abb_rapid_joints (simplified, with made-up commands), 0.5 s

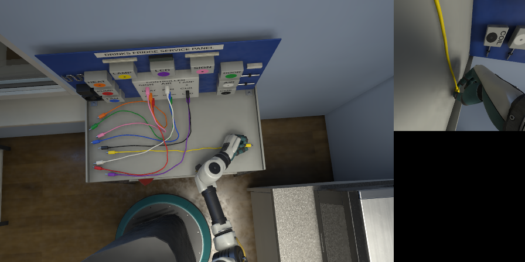R joints -13 23 91 -40 -61 23, 332 -522 12, -23 -76 -61, 96 -29 1, 2, tips 15 36 125, 15 62 127, 7 43 74, -10 41 66, -21 39 59. Torso joints 440. Base. Camera 236 -290 1270, 17 -6 -98, -32 -95 0
MoveAbsJ [-12.7,23.4,90.8,-40.1,-61.2,23.5], v10, fine, tool0;
g_MoveTo 2.1;
Set_thumb [14.7,35.5,124.7];
Set_index [15.1,61.7,126.9];
Set_middle [6.7,43.5,73.6];
Set_ring [-9.9,40.6,66.0];
Set_little [-21.1,39.3,59.2];
Set_torso [440.3];
Set_base [0.0,0.0,0.0];

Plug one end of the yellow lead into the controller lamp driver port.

MoveAbsJ [-17.5,28.3,101.0,-30.2,-56.2,12.4], v100, fine, tool0;
g_MoveTo 0.0;
Set_thumb [16.5,49.1,119.7];
Set_index [17.6,45.8,121.9];
Set_middle [6.7,43.5,70.6];
Set_ring [-9.9,40.6,63.0];
Set_little [-21.1,39.3,56.2];
